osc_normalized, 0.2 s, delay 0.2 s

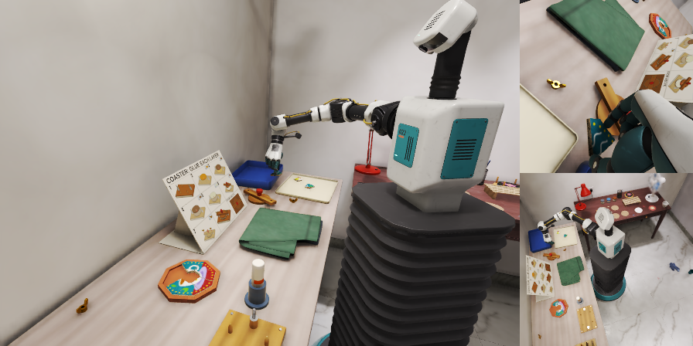R 303 -623 123, -4 -17 -98, 38 91 -17, 26, tips 15 19 124, 15 74 125, 7 44 64, -10 42 58, -22 41 52. Base. Camera 587 684 588, -14 -93 -34, -99 14 4

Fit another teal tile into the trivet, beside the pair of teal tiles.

[0.181, 0.152, 0.080, -0.020, 0.029, -0.128, 0.78, 0.000, 0.000, 0.000, 0.000, 0.000, 0.000, 0.000, 0.000, 0.000, 0.000, 0.000, 0.000, 0.000, 0.000, 0.000, 0.000, 0.000, 0.000]
